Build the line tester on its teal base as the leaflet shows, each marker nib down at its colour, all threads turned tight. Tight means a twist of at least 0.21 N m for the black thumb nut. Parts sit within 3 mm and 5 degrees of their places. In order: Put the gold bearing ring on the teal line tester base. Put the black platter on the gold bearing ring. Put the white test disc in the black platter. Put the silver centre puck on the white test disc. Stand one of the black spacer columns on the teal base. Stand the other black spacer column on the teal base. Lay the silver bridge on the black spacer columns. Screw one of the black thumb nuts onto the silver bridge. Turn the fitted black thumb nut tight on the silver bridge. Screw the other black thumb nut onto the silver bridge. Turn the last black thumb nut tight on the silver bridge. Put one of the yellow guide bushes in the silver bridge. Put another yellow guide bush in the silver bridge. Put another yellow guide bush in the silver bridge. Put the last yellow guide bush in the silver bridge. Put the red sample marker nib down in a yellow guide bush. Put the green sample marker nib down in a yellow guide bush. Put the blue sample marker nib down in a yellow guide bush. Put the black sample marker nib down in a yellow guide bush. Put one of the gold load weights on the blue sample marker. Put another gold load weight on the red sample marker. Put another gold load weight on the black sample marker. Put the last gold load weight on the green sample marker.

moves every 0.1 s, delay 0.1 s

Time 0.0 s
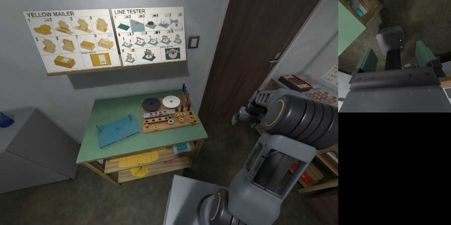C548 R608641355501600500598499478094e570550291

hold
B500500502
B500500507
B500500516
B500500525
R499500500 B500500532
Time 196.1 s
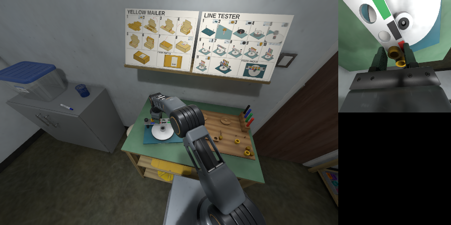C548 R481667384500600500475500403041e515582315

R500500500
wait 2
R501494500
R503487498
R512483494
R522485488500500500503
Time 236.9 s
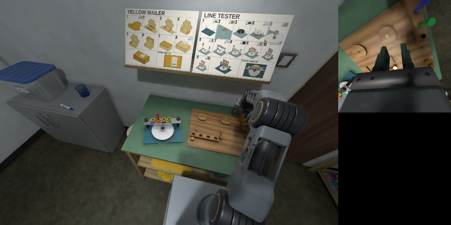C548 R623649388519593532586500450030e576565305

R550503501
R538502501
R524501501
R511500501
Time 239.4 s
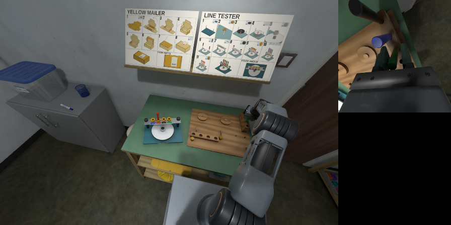C548 R646666388520592533586500450028e590585310

hold
hold
hold
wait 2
R500495500
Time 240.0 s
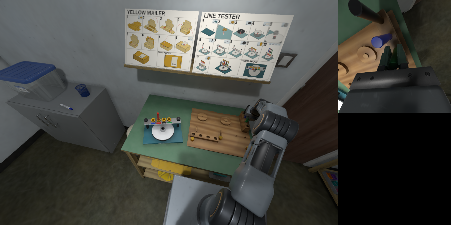C548 R646666388520592533586500450015e590585310

R500488500
R500478500
R500472500
R500469500
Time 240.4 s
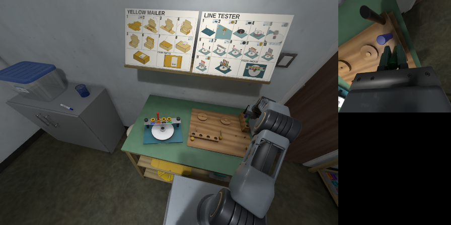C548 R646660388520592533586500450015e589582309

R499472498
R498479494
R494487489
R483492488
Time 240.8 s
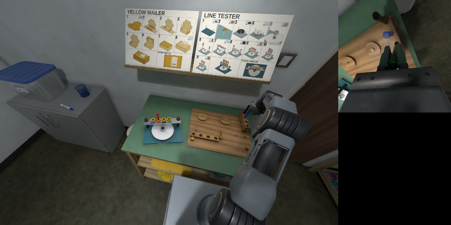C548 R645650386520592533586500450015e588576306

R469494490
R456495495
R449495499
R446495501
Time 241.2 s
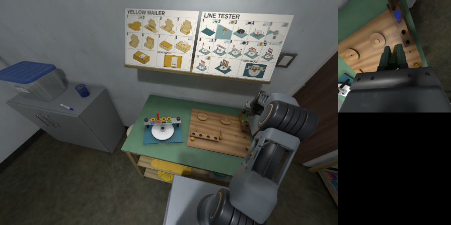C548 R631647383520592534586500450015e581566303

R445494501500501500500
R445494501
R445494501
R446494501
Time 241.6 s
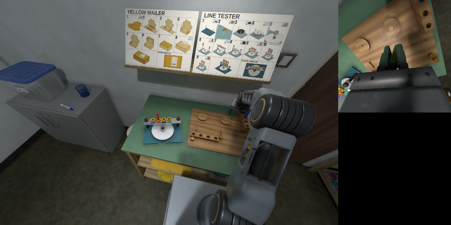C548 R607645384521592534586500449015e569557300

R446494501
R445494501499501501500
R445494502
R445494502
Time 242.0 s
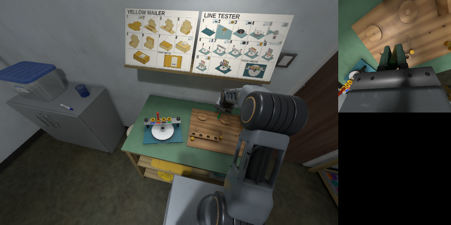C548 R584642384520592533585500448015e559552298

R445495501500500500500
R445495501
R445494502
R445494501500500500500
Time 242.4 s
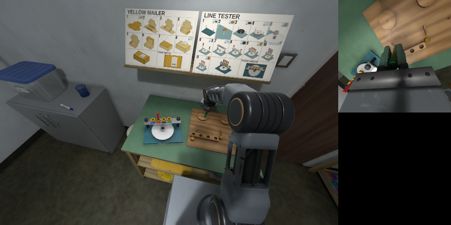C548 R561640385520592533585500448015e549550297

R445494501
R446494501500501500500
R445494502
R445495502
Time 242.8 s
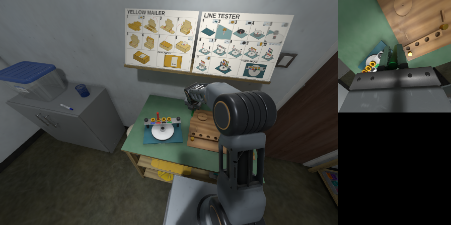C548 R538637386521592533585500447015e540550296

R445495502
R445495501
R447495501
R455500501
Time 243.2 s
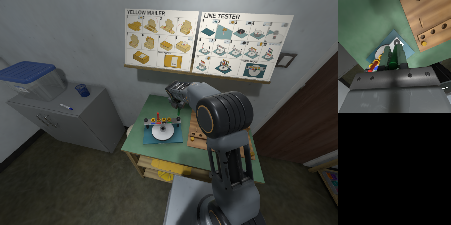C548 R514635386521592533585500447015e531553298

R465506501
R479510501
R492510500500501500500
R499506500
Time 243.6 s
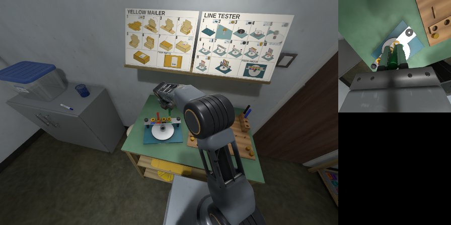C548 R502637387521592533585500447015e524557300

hold
hold
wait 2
R500504500
R500508500
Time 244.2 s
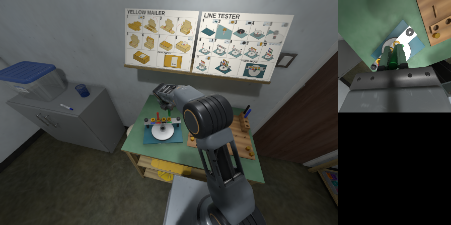C548 R502639387521592533584500446015e524558301

R500513500
R500515500500500501500
R500517500
R500519500
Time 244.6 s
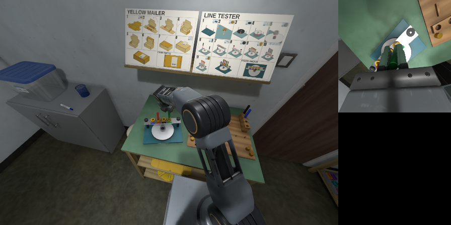C548 R501643387521592533584500446015e523559302

R500524500
R500527500
R500524500
R500518500
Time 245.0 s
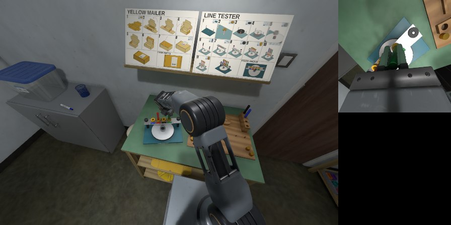C548 R501653387521592533584500446015e522563305

R500511499
R500508499
R500504500
R500503500
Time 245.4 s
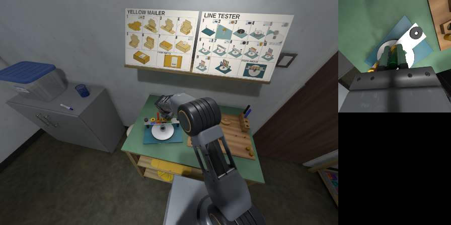C548 R501659387520592533584500446015e521565307

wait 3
R500500500500500500510
R501500500500500500508
hold
hold
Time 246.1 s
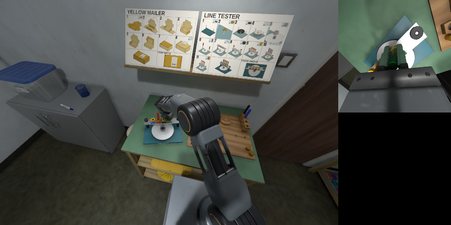C548 R501660387520592533584501446015e521566307

hold
hold
hold
hold
hold
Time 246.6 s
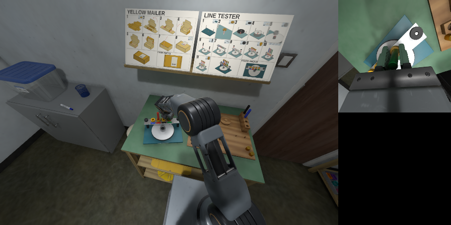C548 R502660387520592533584500446023e521566307

hold
R500493500
R500483500
R501469500
R503461501500499500507
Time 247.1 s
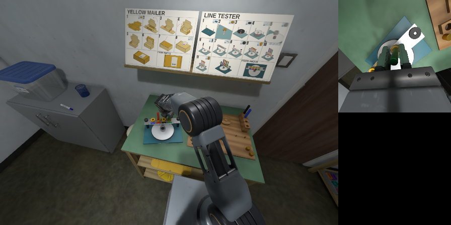C548 R502655387520592533584500446023e521564306

R514464502
R526474502501498500500
R540488504501497499500
R550497505502496499500
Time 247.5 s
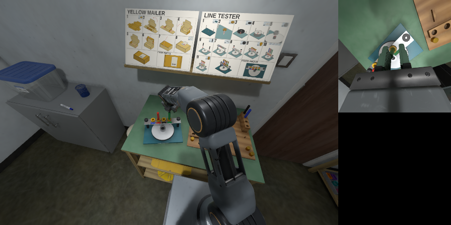C548 R509642388520592534586501448023e526557301

R554503505502496499500
R554503505503496500500
R554503505503497500500
R554503505502497499500
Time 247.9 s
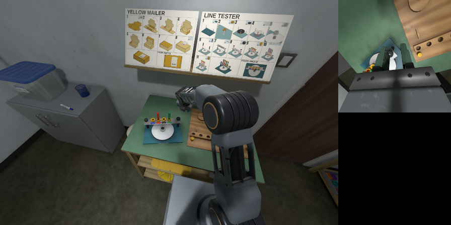C548 R532643390518590539589502454030e536554300

R554503505502496499500
R553503505503496499500
R554503504503496499500
R553503505503496499500
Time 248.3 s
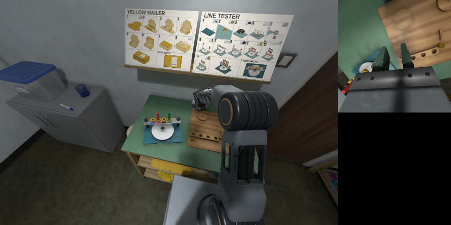C548 R554644392517589543591502459030e545553300

R554503505503496499500
R553503505502497499500
R554502505502497498500
R554503505503496498500
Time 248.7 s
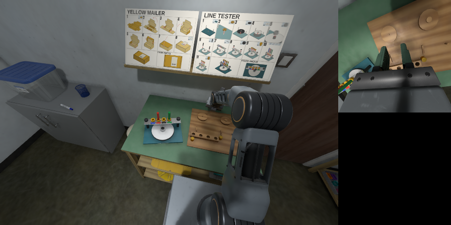C548 R577645394516587546593503463030e555554301

R554502505503496499500
R553503505503496499500
R553503505503496498500
R554503505503496498500
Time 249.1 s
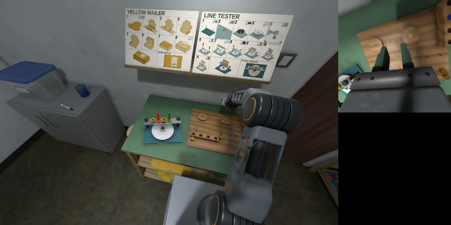C548 R600647396515585551595502469030e565558303

R554502505503496499500
R554503505503496499500
R554503505503496498500
R553503505503496498500
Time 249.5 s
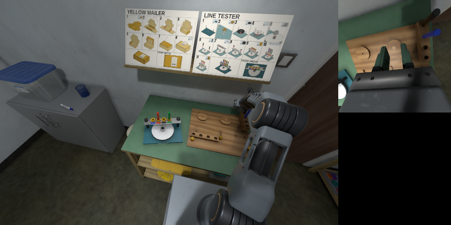C548 R622648398513583555597502474030e577566305

R552502505503497498500
R548502505502497498500
R536502503502498499500
R523501502502499499500
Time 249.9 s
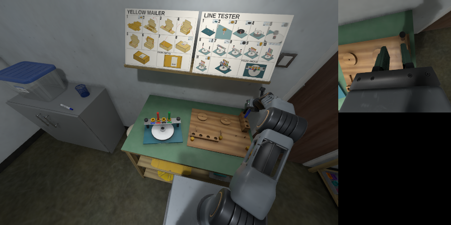C548 R643649400512580558598500479030e588577307

R511500501501499499500
hold
hold
hold
hold
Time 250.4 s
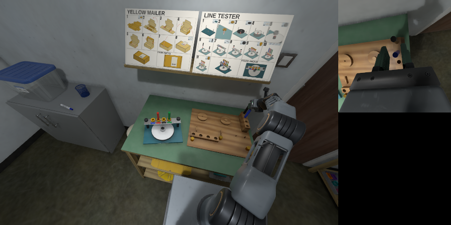C548 R648649400512580559598500480030e592582308

hold
R500505500
R500510500
R500517500
R499520500
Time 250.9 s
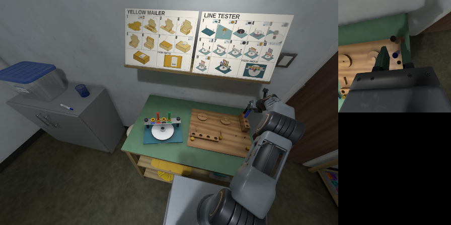C548 R648652400512580559598500480030e592583308

R499521500
R500518500
R500518500
R500516500
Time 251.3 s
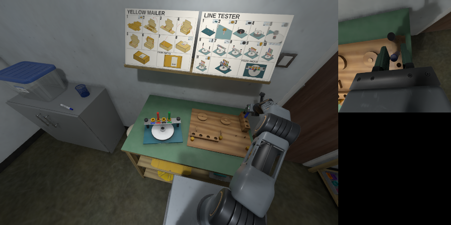C548 R647660400512580559598500480030e593587309

R500514500
R500510500
R500505500
hold
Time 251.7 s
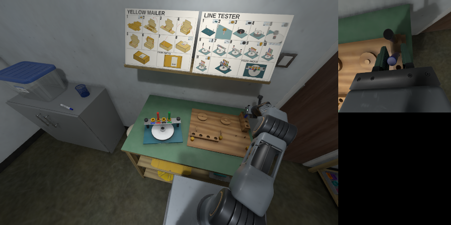C548 R648665400512580559598500480030e593590310

hold
R500500500500500500477
hold
hold
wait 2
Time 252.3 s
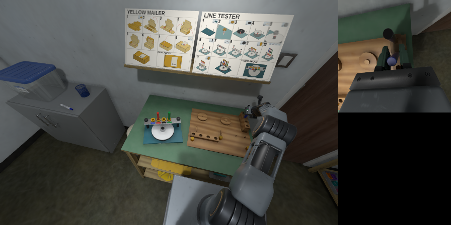C548 R647665400512580559598500480018e593591310

hold
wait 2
R500495500
R500488500
R500478500
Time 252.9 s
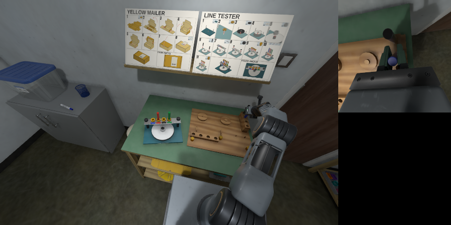C548 R647665400512580559598499480015e593590310

R500471500
R500469499
R499472498
R497479493
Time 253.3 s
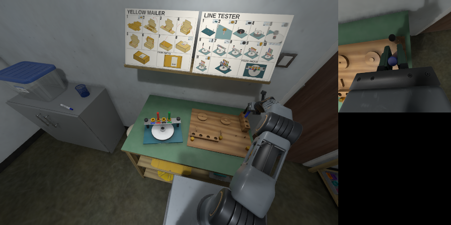C548 R648654400512580559598499480015e592584308

R492485489
R481490487
R468492488500499500500
R456491492500498500500
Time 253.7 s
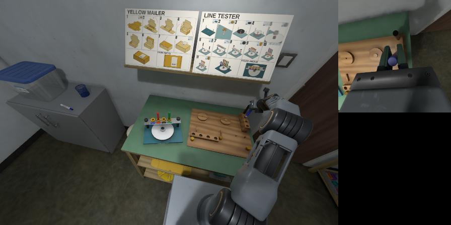C548 R644647396512579559598500480015e589575305

R448490495499498500500
R444489497499498500500
R444489498499498501500
R445489498500498501500
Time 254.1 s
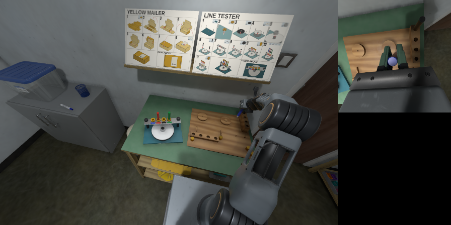C548 R623643393511580559598499483015e578562301

R445489497500498500500
R444489497500498500500
R445489497500497500500
R445489498
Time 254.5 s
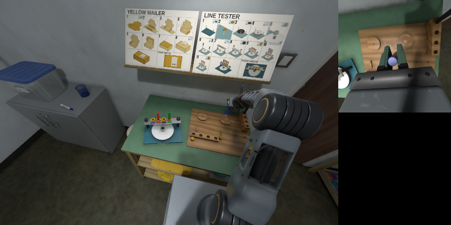C548 R600638392509580560599499485015e567553297

R445489498499498501500
R444489498499498501500
R445489497500498500500
R445489497500498500500
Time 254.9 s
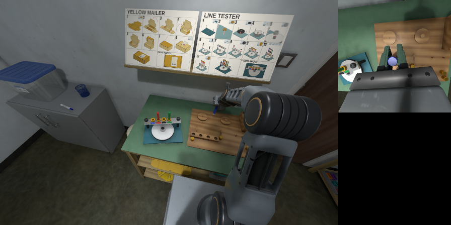C548 R579634392507580560599500488015e556548292

R445488498500498500500
R445489498500498500500
R445489497500498500500
R445489497500498501500
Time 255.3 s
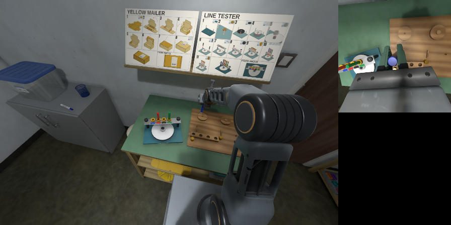C548 R553629390506580560600499492015e548545288

R445489498500498501500
R445490498499498500500
R444489498500498500500
R445489497500498500500
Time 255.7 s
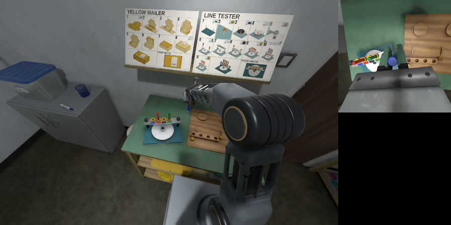C548 R529624389504580560600499495015e541544286

R445489497500498500500
R444489497500497500500
R444489498
R444489498500498501500
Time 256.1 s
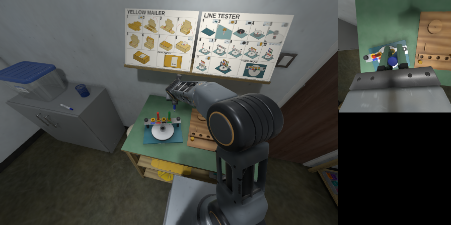C548 R506620388502580560600499497015e533545286

R445490497500498501500
R447491497500497500500
R451494498
R463505499
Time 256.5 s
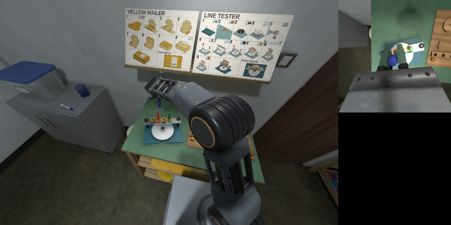C548 R483615387500580560600499500015e524549289

R476517499500499501500
R489529500
R497536500
R500538500
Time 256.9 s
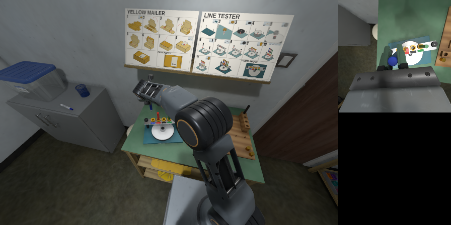C548 R471621387499580560600500502015e518554292

R501535499
R501526499
R500517500
R500508500
